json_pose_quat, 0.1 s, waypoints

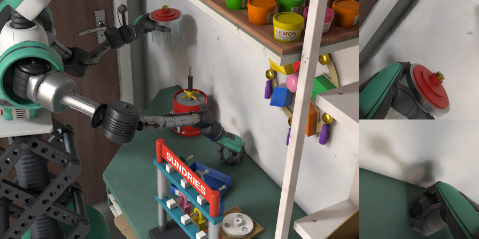R 639 -293 15, 2 1 -100, 98 -20 2, 23, tips 15 21 124, 15 76 125, 7 42 70, -10 41 62, -22 40 56. L 527 133 356, 99 -10 -11, -10 -100 0, 96, tips 15 14 122, 20 -112 120, 3 -110 124, -13 -109 121, -29 -104 102. Base. Camera 72 -1568 1147, 24 79 -57, 96 -29 0
{"right": {"position": [0.639, -0.293, 0.015], "rotation": [0.001, 0.775, 0.632, 0.013], "gripper": 0.023, "thumb": [0.015, 0.021, 0.124], "index": [0.015, 0.076, 0.125], "middle": [0.007, 0.042, 0.070], "ring": [-0.010, 0.041, 0.062], "little": [-0.022, 0.040, 0.056]}, "left": {"position": [0.527, 0.133, 0.356], "rotation": [0.032, 0.743, -0.038, 0.667], "gripper": 0.096, "thumb": [0.015, 0.014, 0.122], "index": [0.020, -0.112, 0.120], "middle": [0.003, -0.110, 0.124], "ring": [-0.013, -0.109, 0.121], "little": [-0.029, -0.104, 0.102]}, "base": [0.000, 0.000, 0.000]}

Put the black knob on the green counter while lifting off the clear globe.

{"right": {"position": [0.639, -0.293, 0.017], "rotation": [-0.001, 0.774, 0.634, 0.010], "gripper": 0.029, "thumb": [0.015, 0.015, 0.125], "index": [0.015, 0.074, 0.125], "middle": [0.007, 0.044, 0.073], "ring": [-0.010, 0.041, 0.065], "little": [-0.022, 0.040, 0.058]}, "left": {"position": [0.526, 0.132, 0.357], "rotation": [0.033, 0.743, -0.040, 0.668], "gripper": 0.095, "thumb": [0.014, -0.011, 0.126], "index": [0.020, -0.107, 0.122], "middle": [0.005, -0.093, 0.126], "ring": [-0.012, -0.099, 0.123], "little": [-0.028, -0.103, 0.103]}}
